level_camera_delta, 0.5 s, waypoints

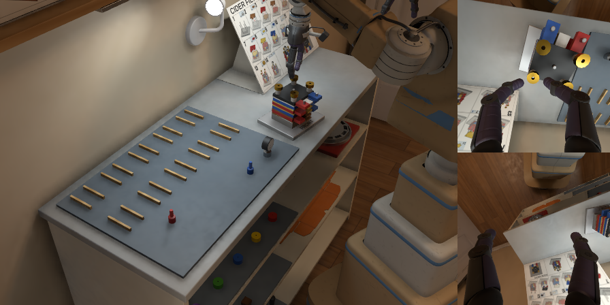R 503 605 1411, 0 100 0, -85 0 -52, 126, tips 0 -74 146, 0 74 147. L 195 719 1307, -1 100 0, -41 0 -91, 33, tips 0 25 146, 0 -25 146. Base. Camera 871, 0 62 78, 100 0 0

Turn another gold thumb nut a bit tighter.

R500500500 L501515501500476500501t500500500i500500500 B500500500
